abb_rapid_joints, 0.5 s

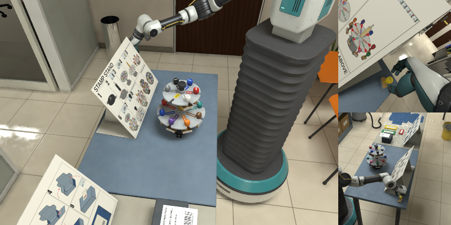R joints 7 51 68 43 -47 12, 431 -640 90, 0 0 -100, 91 -42 0, 35, tips 15 22 124, 24 72 125, 6 72 125, -10 40 66, -21 39 59. Torso joints 445. Base. Camera 1106 388 888, -48 -52 -71, -72 69 -1
MoveAbsJ [7.3,50.8,68.4,43.5,-46.8,11.5], vmax, fine, tool0;
g_MoveTo 34.9;
Set_thumb [15.2,21.9,124.2];
Set_index [24.0,71.8,125.3];
Set_middle [6.2,71.6,124.8];
Set_ring [-9.7,40.2,66.1];
Set_little [-21.4,38.8,59.4];
Set_torso [444.9];
Set_base [0.0,0.0,0.0];

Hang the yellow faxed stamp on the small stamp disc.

MoveAbsJ [8.4,49.5,66.4,43.4,-46.0,9.6], vmax, fine, tool0;
g_MoveTo 35.0;
Set_thumb [15.0,22.2,124.0];
Set_ring [-9.8,40.2,65.6];
Set_little [-21.5,38.9,59.8];
Set_base [0.2,-0.2,0.0];
